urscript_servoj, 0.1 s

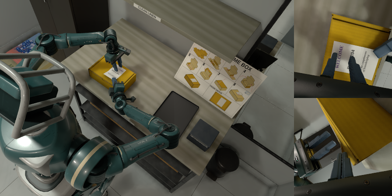R joints 80 30 -113 110 150 33 -143, 486 63 92, 60 77 -23, -35 -1 -94, 0. L joints 84 25 -83 70 -88 84 -46, 566 98 102, 0 -21 -98, -100 0 0, 28. Torso joints 396. Base. Camera -40 -421 1095, 47 23 -85, 58 -81 9
servoj([1.3898, 0.5249, -1.9738, 1.9166, 2.6213, 0.5773, -2.4983]) # right
rq_move(255) # right
servoj([1.4740, 0.4285, -1.4535, 1.2215, -1.5332, 1.4609, -0.7951]) # left
rq_move(190) # left
set_torso([0.396])
set_base([0.000, 0.000, 0.0000])

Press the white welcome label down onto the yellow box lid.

servoj([1.3893, 0.5254, -1.9731, 1.9167, 2.6191, 0.5757, -2.4978]) # right
rq_move(254) # right
servoj([1.4534, 0.4290, -1.4613, 1.2183, -1.5445, 1.4382, -0.8012]) # left
set_base([0.000, 0.000, -0.0002])
